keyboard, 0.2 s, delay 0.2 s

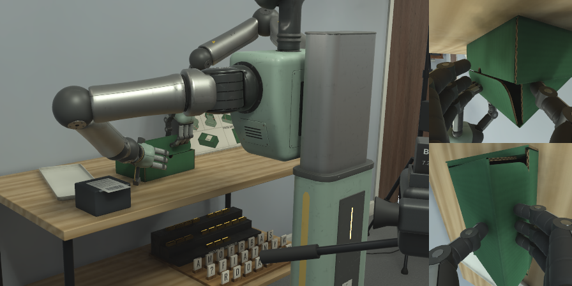R -141 414 1887, -33 88 33, 63 47 -62, 33, tips 0 -25 144, 23 25 147, 0 26 147, -23 27 147. L -208 461 1773, 20 34 92, -97 -6 23, 75, tips 0 48 145, 23 -45 146, 0 -45 146, -23 -45 147. Base. Camera 1302, 0 22 97, 100 -1 0

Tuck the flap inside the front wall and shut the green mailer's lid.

R> x16 index 0 -1 -1 ring 0 -1 0 L> x1
